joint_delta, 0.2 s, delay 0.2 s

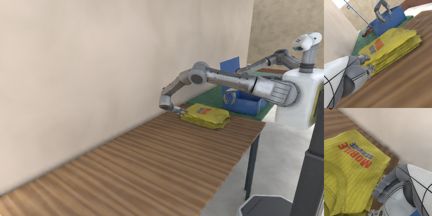R joints 88 65 -95 109 -117 47 -119, 599 -181 134, -4 -1 -100, 96 27 -4, 24, tips 15 30 134, 25 71 135, 7 70 135, -11 71 131. L joints 96 49 -139 59 -158 -55 -110, 699 305 87, 4 -17 -99, -24 96 -17, 39, tips 31 -105 101, 29 -155 104, 4 -166 110, -19 -157 106. Torso joints 718. Base. Camera -309 1283 741, 72 -59 -36, -64 -77 -2

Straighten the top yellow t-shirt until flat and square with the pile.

R465502515552389481555501t500500500i500500500m500500500 L500500500499500500500499t500500500i500500500m500500500r500500499
